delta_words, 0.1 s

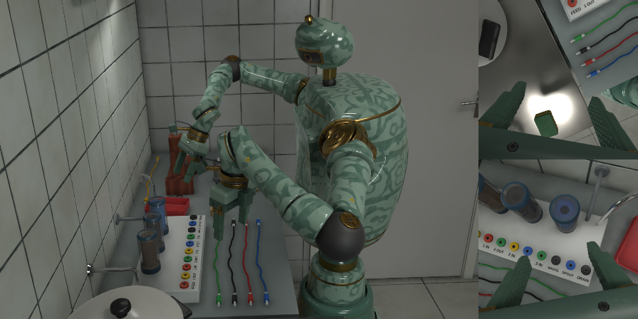R -201 653 1394, -41 88 -23, -50 -1 86, 70. L -36 592 969, -9 99 7, 63 1 78, 78. Base. Camera 896, -1 40 92, 100 3 0

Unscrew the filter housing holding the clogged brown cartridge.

R left 2 down 6 away 4 tipnear 1 ccw 1 tipleft 1 L left 36 down 19 away 38 tipnear 1 cw 7 B500500500
